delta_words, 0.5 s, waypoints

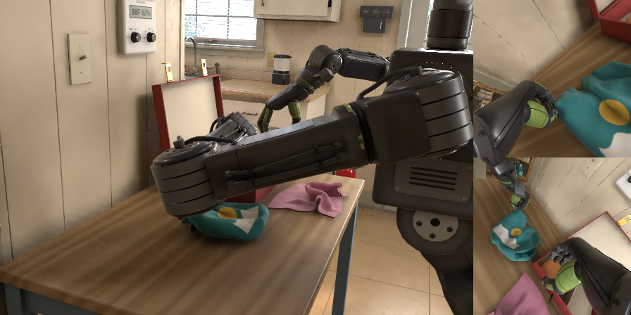R 122 261 1136, 0 100 0, -100 0 -5, 40, tips 15 20 124, 21 74 125, 4 74 125, -13 75 122, -27 76 109. L -86 389 922, -1 100 -1, 93 1 -37, 0, tips 16 -45 121, 22 -60 125, 4 -58 124, -13 -56 122, -28 -57 109. Base. Camera 461, 1 27 96, 100 -4 0

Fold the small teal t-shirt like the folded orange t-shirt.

R right 0 tipaway 0t500500500i500499500m500499500r500500500l500500500 L left 15 up 15 near 30 cw 5 tipright 1t501493497i499508497m500502500r500499500l500499500 B500500500
